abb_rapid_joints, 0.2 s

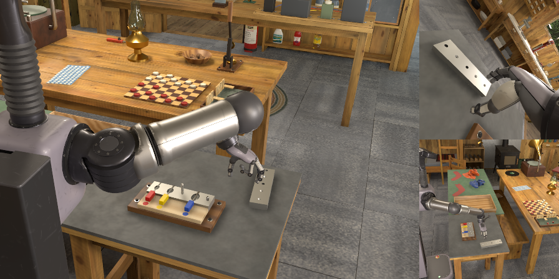R joints 112 52 42 94 72 83 -46, 490 -355 77, 0 0 -100, -2 -100 0, 68, tips 12 -1 104, 20 80 105, 5 79 105, -8 34 55. Torso joints 816. Base. Camera -605 -501 816, 85 20 -49, 24 -97 3
MoveAbsJ [111.8,52.4,41.8,94.1,72.5,83.3,-46.2], vmax, fine, tool0;
g_MoveTo 67.8;
Set_thumb [12.2,-1.1,104.2];
Set_index [20.3,79.7,105.1];
Set_middle [4.9,79.0,105.4];
Set_ring [-8.2,33.9,55.2];
Set_torso [815.6];
Set_base [0.0,0.0,0.0];

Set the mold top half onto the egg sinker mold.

MoveAbsJ [106.6,48.6,42.7,78.3,74.0,76.4,-56.6], vmax, fine, tool0;
g_MoveTo 68.0;
Set_thumb [12.3,-1.1,104.2];
Set_index [20.3,79.9,105.1];
Set_middle [4.8,79.2,105.4];
Set_ring [-8.2,33.8,54.8];
Set_base [-0.2,-0.2,0.0];
